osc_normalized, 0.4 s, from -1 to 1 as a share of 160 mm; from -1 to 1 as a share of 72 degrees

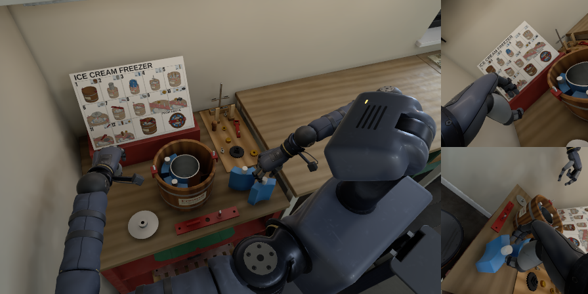R 338 -121 166, 7 0 -100, 29 96 2, 33, tips 15 23 124, 24 70 125, 6 70 125, -10 40 66, -22 39 59. L 590 313 296, 29 -18 -94, -80 49 -34, 32, tips 14 -24 124, 24 -70 125, 6 -71 125, -10 -40 66, -21 -39 60. Base. Camera 11 409 1063, 47 -41 -78, -60 -80 6

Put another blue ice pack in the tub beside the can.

[0.003, 0.000, -0.091, 0.000, 0.000, 0.000, 0.32, 0.000, 0.000, 0.000, 0.000, 0.000, 0.000, 0.000, 0.000, 0.000, 0.000, 0.000, 0.000, 0.000, 0.000, 0.000, 0.000, 0.000, 0.000, 0.000, 0.000, 0.000, 0.34, 0.000, 0.000, 0.000, 0.000, 0.000, 0.000, 0.000, 0.000, 0.000, 0.000, 0.000, 0.000, 0.000, 0.000, 0.000, 0.000, 0.000, 0.000]
